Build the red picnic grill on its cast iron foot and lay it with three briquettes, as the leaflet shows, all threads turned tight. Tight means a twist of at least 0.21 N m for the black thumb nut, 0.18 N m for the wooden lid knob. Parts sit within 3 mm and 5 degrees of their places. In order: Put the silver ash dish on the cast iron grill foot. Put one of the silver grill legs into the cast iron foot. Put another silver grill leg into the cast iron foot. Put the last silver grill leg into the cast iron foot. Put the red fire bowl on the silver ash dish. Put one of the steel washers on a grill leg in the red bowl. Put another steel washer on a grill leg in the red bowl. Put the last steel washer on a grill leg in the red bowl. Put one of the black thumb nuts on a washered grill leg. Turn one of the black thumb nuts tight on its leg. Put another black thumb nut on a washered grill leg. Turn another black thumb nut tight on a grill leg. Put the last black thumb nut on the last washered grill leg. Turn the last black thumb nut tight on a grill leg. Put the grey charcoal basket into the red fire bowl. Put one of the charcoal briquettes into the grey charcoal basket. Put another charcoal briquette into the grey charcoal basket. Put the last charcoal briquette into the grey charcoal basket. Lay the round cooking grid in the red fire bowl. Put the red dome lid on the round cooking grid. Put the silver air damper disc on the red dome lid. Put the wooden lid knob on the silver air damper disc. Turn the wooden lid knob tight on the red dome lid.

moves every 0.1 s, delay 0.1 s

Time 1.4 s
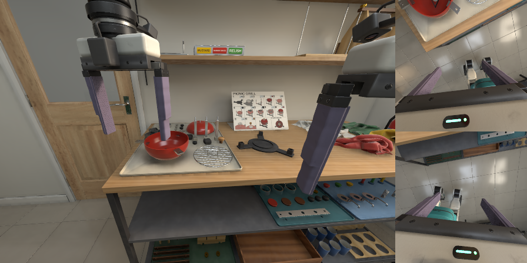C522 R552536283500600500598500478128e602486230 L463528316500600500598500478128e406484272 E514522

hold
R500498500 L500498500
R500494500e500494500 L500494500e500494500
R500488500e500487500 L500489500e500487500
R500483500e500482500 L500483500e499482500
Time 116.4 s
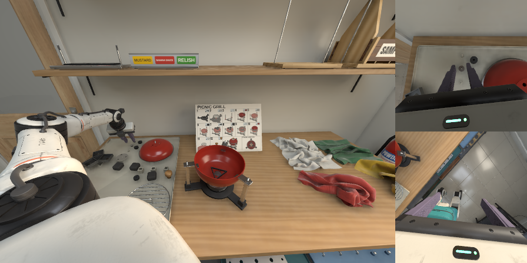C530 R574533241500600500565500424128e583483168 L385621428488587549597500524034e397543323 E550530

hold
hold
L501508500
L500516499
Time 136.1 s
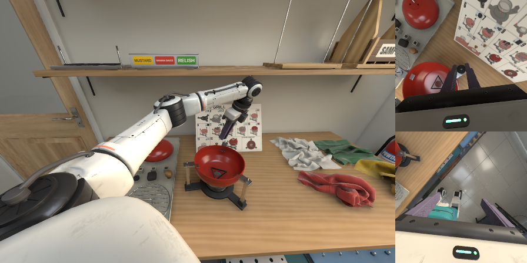C530 R574533241500600500565500424128e583483168 L527587391476594524568499573026e476536345 E550530

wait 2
L502501499499500501500
L503502497
L504502496
L504502496501500500500
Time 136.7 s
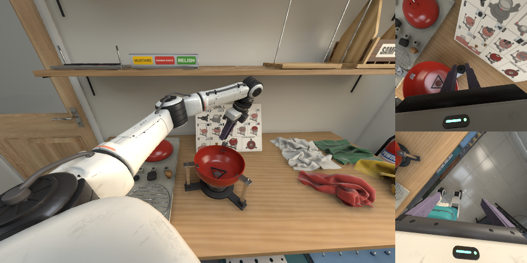C530 R574533241500600500565500424128e583483168 L528588390475594523568500573026e477537344 E550530

L503503497
L501504499
L500505500
L500505500
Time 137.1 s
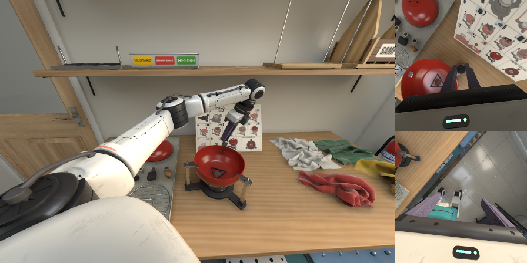C530 R574533241500600500565500424128e583483168 L529590389475594524568500573026e477538344 E550530

L500505500
L500506500
hold
hold
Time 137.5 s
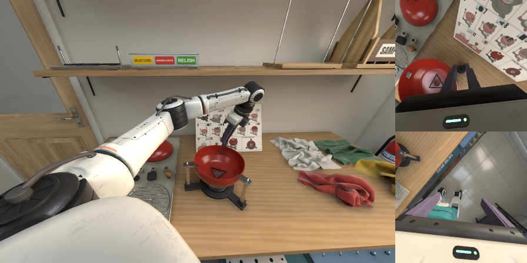C530 R574533241500600500565500424128e583483168 L529592389475594524568500573026e477539345 E550530

L500500500
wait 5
L500500500500508500500
L501500501500517500500
L501500501500526500500
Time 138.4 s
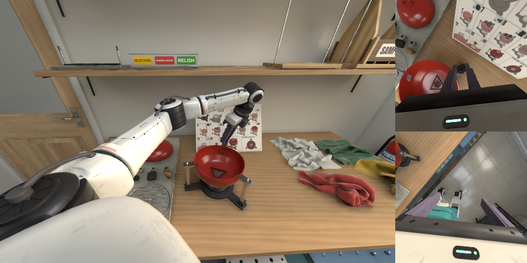C530 R574533241500600500565500424128e583483168 L529592389478594527577500564026e474539345 E550530

L501500501500533500500
L501500501499537500500
L502500501499539500500
L502500500500541500500e469500503
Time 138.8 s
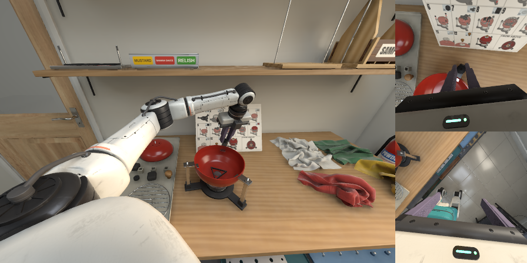C530 R574533241500600500565500424128e583483168 L530592389496594534599500513025e461540348 E550530

L502500499500541500500
L502500499500541500500
L502500499500542501500
L501500499500542501500
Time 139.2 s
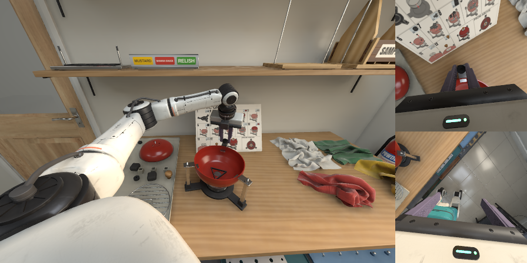C530 R574533241500600500565500424128e583483168 L531592389517594530587500451025e448542348 E550530

L501500499500541500500e482500499
L500500498500541500500
L500500498500541501500
L500500498500539501500
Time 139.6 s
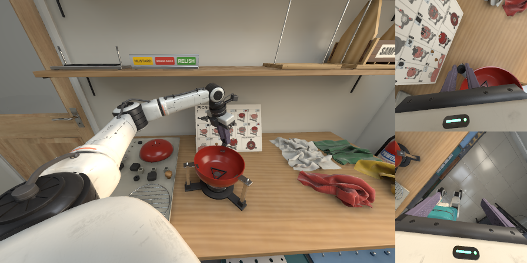C530 R574534241500600500565500424128e583483168 L531592388532594514541499409025e443543347 E550530

L500500498501535500500
L500500499501528500500
L500500499501521500510
L500500500501512500500
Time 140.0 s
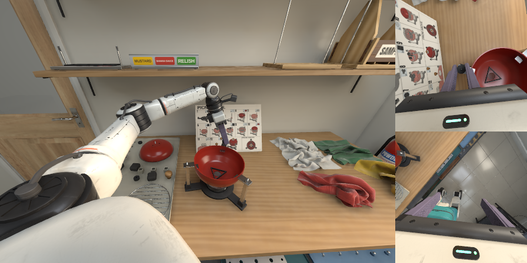C530 R574534241500600500565500424128e583483168 L531592388535594499498500400025e446543347 E550530

hold
hold
hold
hold
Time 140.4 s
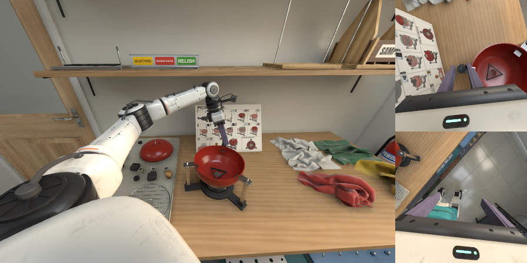C530 R574534241500600500565500424128e583483168 L531592388535594498495500400035e447543347 E550530

L500500500500498500500
L500500501500492501500
L500500501500484502500e497496500
L500500501500474503500
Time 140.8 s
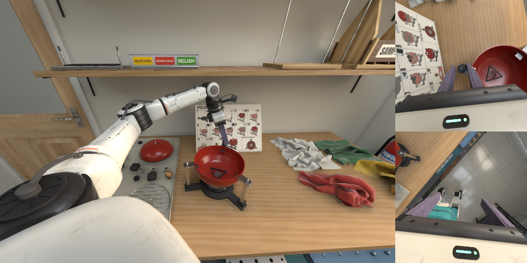C530 R574534241500600500565500424128e583483168 L531592388533594503508500400035e446543347 E550530

L500500501499467503500
L500501501498462503500
L499500501498459504500
Re500501500 L498500501497458504500e516493501
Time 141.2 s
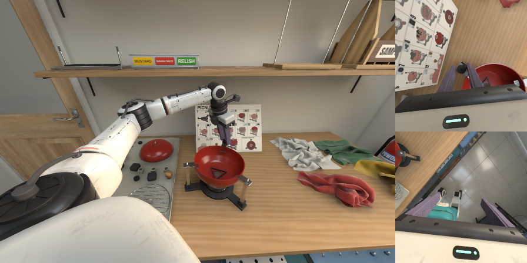C530 R574534241500600500565500424128e583483168 L531593389520596518567500425035e448542348 E550530

L498501500497458503500
L498501500497458502500
L499501500496458502500
L499500499495458501500
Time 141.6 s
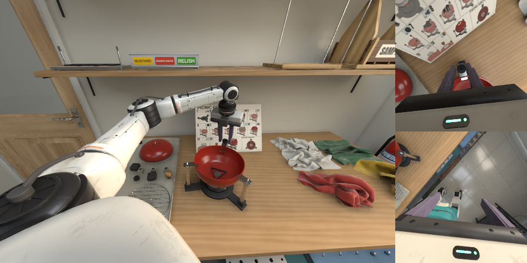C530 R574533241500600500565500424128e583483168 L530593389505598521596500473035e457540348 E550530

L499500498495458500500e521495498
L499500499496458500500
L500500499496458499500
L500501499496458498500
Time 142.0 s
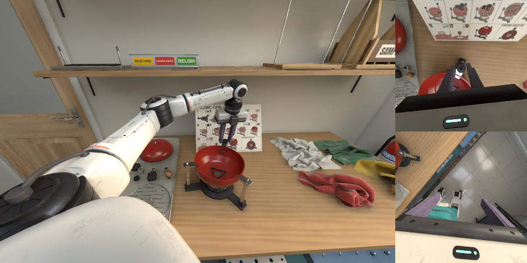C530 R574534241500600500565500424128e583483168 L530593388494599512590500545035e467539347 E550530

L500501500497458498500
L500500500497458497500
L500500500498459497500e506498498
L500500500498459496500
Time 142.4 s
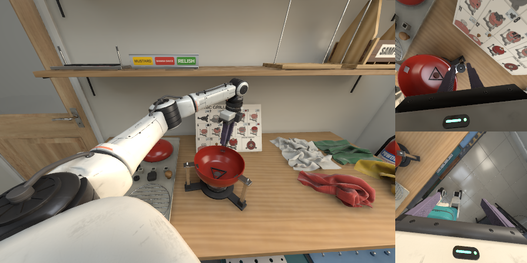C530 R574533241500600500565500424128e583483168 L530593388493600504552500586035e472538346 E550530

L501500500499459496500
L500500500499461496500
L500500500500464496483
L500500500500471497500
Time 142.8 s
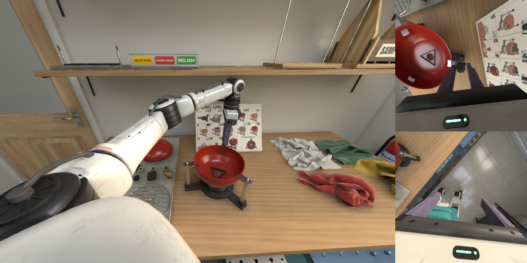C530 R574533241500600500565500424128e583483168 L530592388498600500494500600035e470540346 E550530

L500500500500481498500
L500500500500499499500
L500500500500517500500e499496500
L500500500500535500500
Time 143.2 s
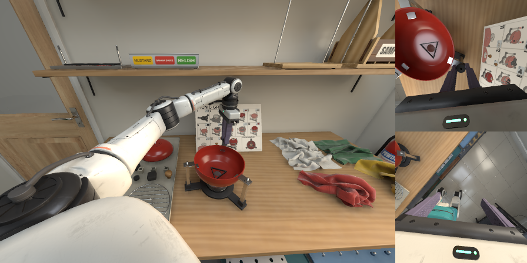C530 R574533241500600500565500424128e583483168 L530593388500600500490500600027e469540346 E550530

L500500500500548499500
L500500500500553500500
L500500500500554500500
L500500500500554500500e500498500
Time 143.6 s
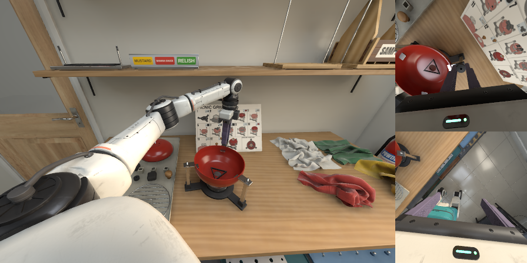C530 R574533241500600500565500424128e583483168 L530593388500600500563500578027e469540347 E550530

L500500500500553500500
L500500500500553500500
L500500500500554500500
L500500500500554500500e499495500
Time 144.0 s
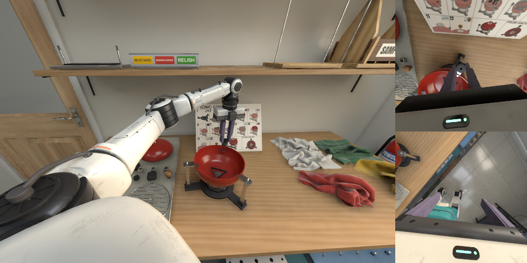C530 R574533241500600500565500424128e583483168 L530592388500600500600500506027e469539347 E550530

L500500500500554500500
L500500500500554500500
L500500500500554500500
L500500500500554500500
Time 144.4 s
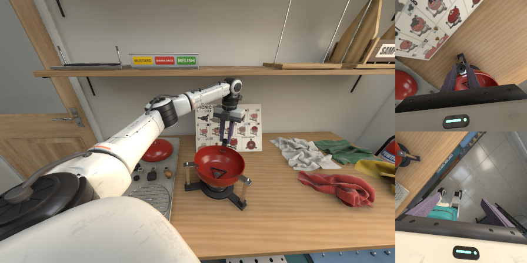C530 R574533241500600500565500424128e583483168 L530593388500600500572500430027e468539347 E550530

L500500500500553500500
L500500500500553500500e500496500
L500500500501554500500
L499500500500554500500
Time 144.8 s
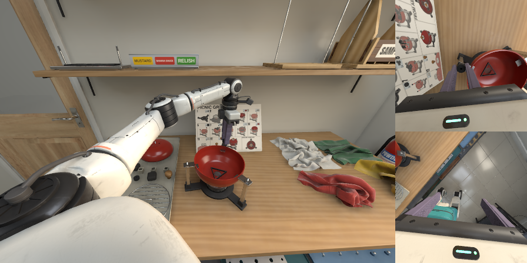C530 R574533241500600500565500424128e583483168 L530593388500600500498500400027e468538347 E550530

L499500501500554500500
L500500500500554500500
L500499500501554500500
L500499500501554500500e498496500
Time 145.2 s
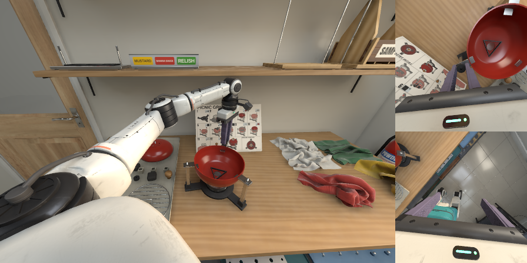C530 R574533241500600500565500424128e583483168 L530593388500600500424500435027e468539347 E550530

L500499501500551500510
L500499501500540500508
L500499500500527500500
L500499500500514500500
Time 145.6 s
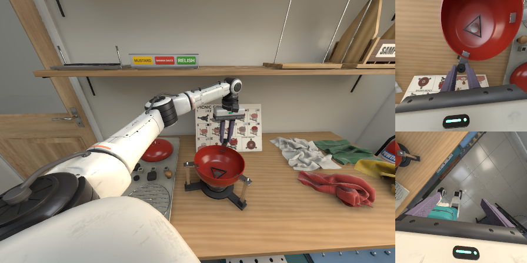C530 R574533241500600500565500424128e583483168 L530593388500600500400500490027e468538347 E550530

hold
L500500500
hold
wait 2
L500501500500490500500
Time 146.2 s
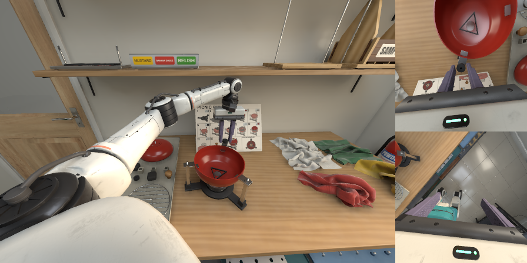C530 R574533241500600500565500424128e583483168 L530592388500600500400500494035e469538347 E550530

L500501500500479500500
L500500500500465500500
L500500500500452500500
L500500500500447500500e499498500
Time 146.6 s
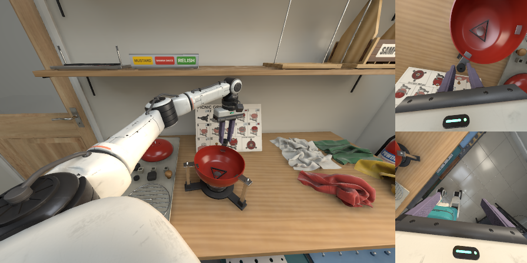C530 R574533241500600500565500424128e583483168 L530593388500600500416500445035e468538347 E550530

L500500500500446500500
L500500500500446500500
L500501499500447500500
L500500499500447500500e499498500
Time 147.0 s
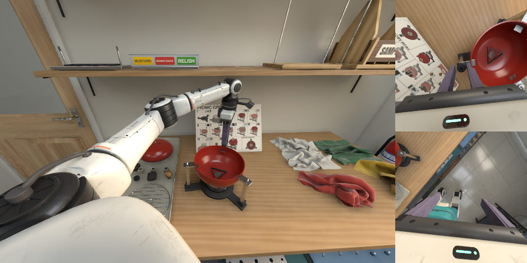C530 R574533241500600500565500424128e583483168 L530593388500600500484500401035e468539347 E550530

L499500500500446500500
L500499500500446500500
L500500500500446500500
L500501500499446500500
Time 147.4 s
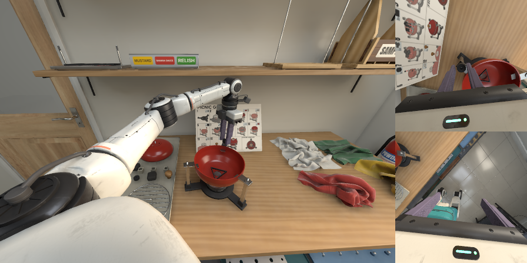C530 R574533241500600500565500424128e583483168 L530593388500600501570500429035e468539347 E550530

L500501500499447500500
L501500500500447500500e502497500
L500499500500446500500
L500499500500446500500
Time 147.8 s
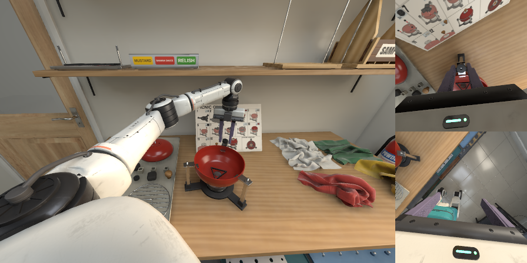C530 R574533241500600500565500424128e583483168 L530593388500600500600500493035e469538347 E550530

L499501500500446500500
L500500500500446500500
L500500500500447500500e500498500
L500500500500447500500
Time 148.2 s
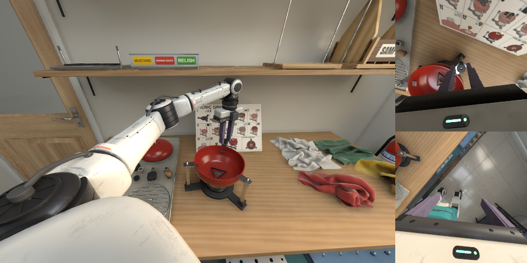C530 R574533241500600500565500424128e583483168 L530593388500600500573501568035e469539347 E550530

L500499500500446500500
L500500500500446500500
L500500500500449500484
L500500500500460500500
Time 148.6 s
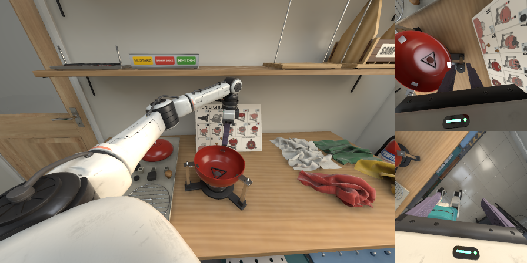C530 R574533241500600500565500424128e583483168 L530593388500600499500501600035e469540347 E550530

L500501500500474500500
L500501500500496500500
L500500500500517500500e500497500
L500500500500535500500
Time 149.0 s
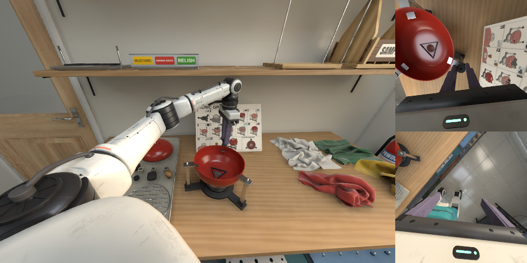C530 R574533241500600500565500424128e583483168 L530593388500600499490501600027e469540347 E550530

L500500500500547500500
L500500500500553500500
L500500500500554500500e500497500
L500500500500554500500
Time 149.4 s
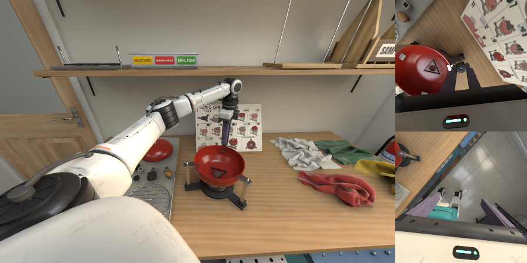C530 R574533241500600500565500424128e583483168 L530593388500600500571500571027e469539347 E550530

L500500500500554500500
L500500500500554500500
L500500500500553500500e499496500
L500500500500553500500
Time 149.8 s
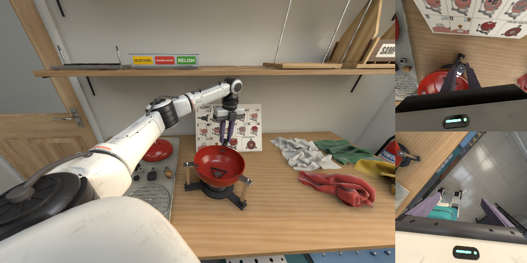C530 R574533241500600500565500424128e583483168 L530593388500600500600500506027e469539347 E550530

L500500500500554500500
L500500500500554500500
L500500500500554500500
L499500500500554500500
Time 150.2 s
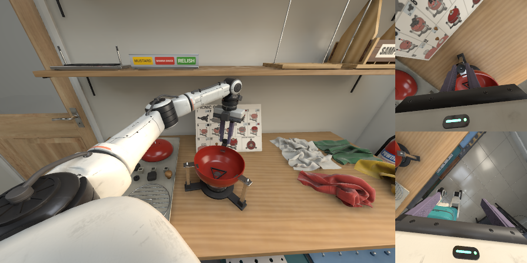C530 R574533241500600500565500424128e583483168 L530593388500600500572500431027e468539347 E550530

L499500500501554500500e499498501
L500500500501554500500
L500499500500553501500
L500499500500553501500e501497499
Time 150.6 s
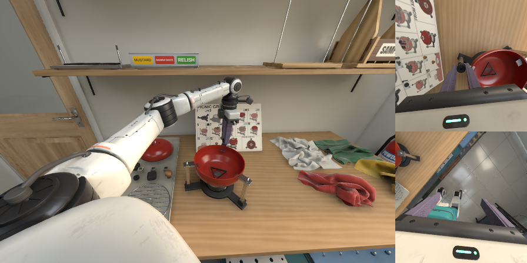C530 R574533241500600500565500424128e583483168 L530592388500600500498500400027e469538347 E550530

L500499500501554500500
L499499500500554500500
L499499501500554500500
L500499500500554500500e500496500
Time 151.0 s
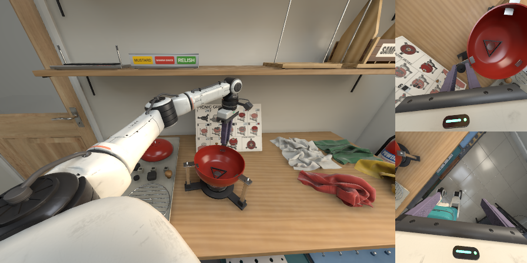C530 R574533241500600500565500424128e583483168 L530593388500600500425500434027e468538347 E550530

L500499500500551500510
L500499500500540500508
L500499500500527500500
L500500500500514500500
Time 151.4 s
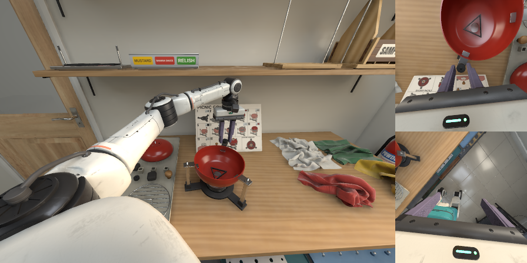C530 R574533241500600500565500424128e583483168 L530593388500600500400500490035e468538347 E550530

hold
hold
L500500500500500500500
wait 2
L500500500500490500500
L500501500500478500500
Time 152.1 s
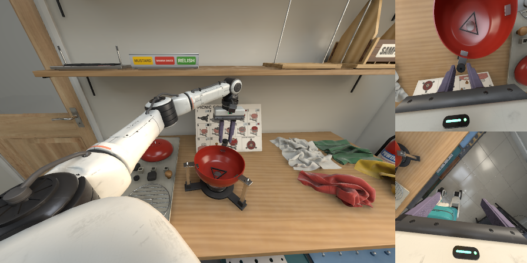C530 R574533241500600500565500424128e583483168 L530593388500600500400500492035e468538347 E550530

L500501500500464500500
L500500500500453500500
L500500500500448500500e499498500
L500500500500446500500
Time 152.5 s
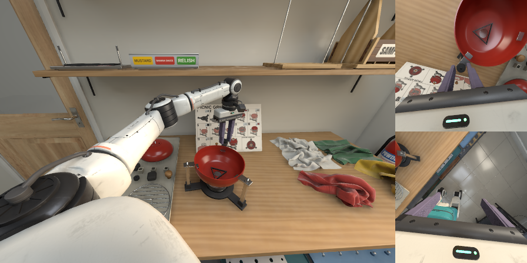C530 R574533241500600500565500424128e583483168 L530593388500600500422500437035e468538347 E550530

L500500500500446500500
L499501500500446500500
L500500499500446500500
L500500500500447500500e501498500
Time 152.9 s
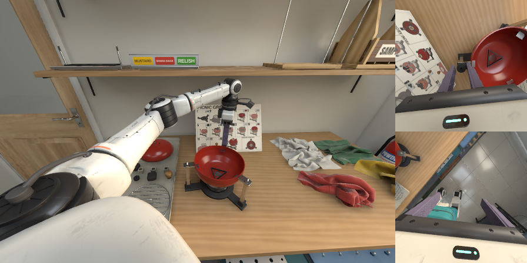C530 R574533241500600500565500424128e583483168 L530593388500600500495500400035e468539347 E550530

L501500500500447500500
L500499500500446500500
L500500499499446500500
L500500500499446500500e501500499
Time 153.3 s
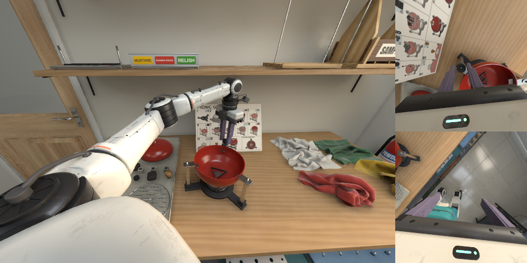C530 R574533241500600500565500424128e583483168 L530593388500600501570500428035e468539347 E550530

L500500500500446500500
L500500500500447500500
L499500500500447500500e501499501
L500500500500446500500
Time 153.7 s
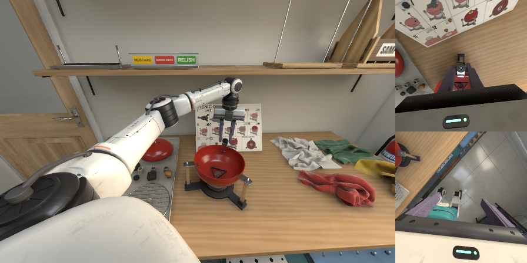C530 R574533241500600500565500424128e583483168 L530593388500600500600500503035e469538347 E550530

L500500500500446500500
L500501500500446500500
L500500500500446500500e500499500
L500500500500447500500
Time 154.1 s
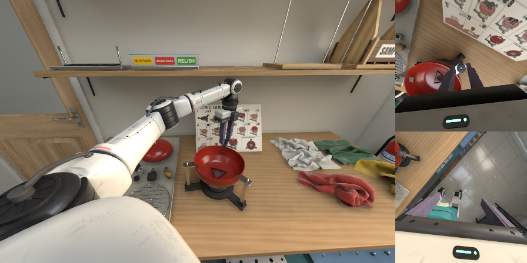C530 R574533241500600500565500424128e583484168 L530593388500600500565500576035e469540347 E550530

L500499500500447500500
L500500500500448500483
L500500500500459500500
L500500500500475500500
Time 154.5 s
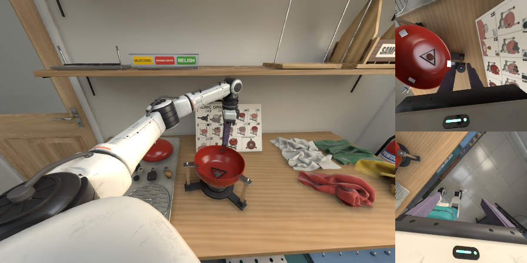C530 R574533241500600500565500424128e583483168 L530593388500600499486501599027e469540347 E550530

Re500500501 L500500500500496500500e498497500
L500500500500516500500
L500500500500535500500
L500500500500548500500
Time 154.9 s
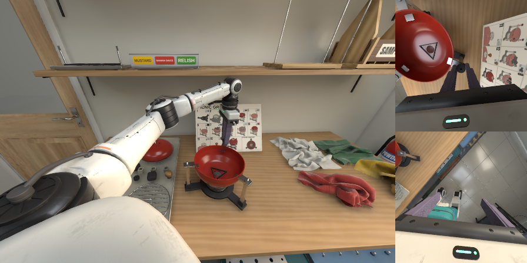C530 R574533241500600500565500424128e583483168 L530593388500600500497500600027e469539347 E550530

L500500500500553500500
L500500500500554500500
L500500500500554500500e499495500
L500500500500554500500
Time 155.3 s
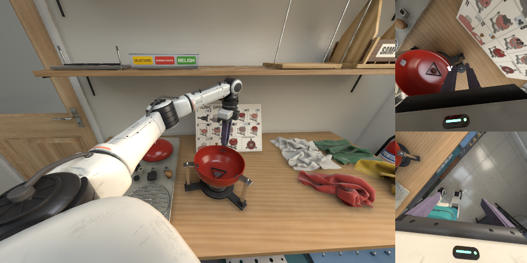C530 R574533241500600500565500424128e583483168 L530593388500600500571500571027e469539347 E550530

L500500500500554500500
L500500500500554500500
L500500500500553500500
L500500500500553500500
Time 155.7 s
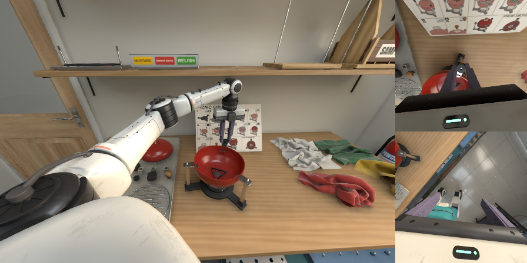C530 R574533241500600500565500424128e583483168 L530593388500600500600500496027e468539347 E550530

L500500500500554500500e500497500
L500500500500554501500
L499500500500554500500
L499500500500554500500
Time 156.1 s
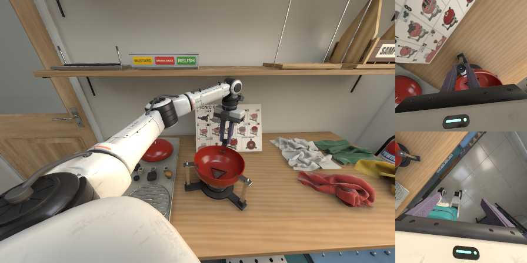C530 R574533241500600500565500424128e583483168 L530593388500600500564500424027e468539347 E550530

L499500500501554500500
L500500500501554500500e498497500
L500500500500553501500
L500500500501553501500
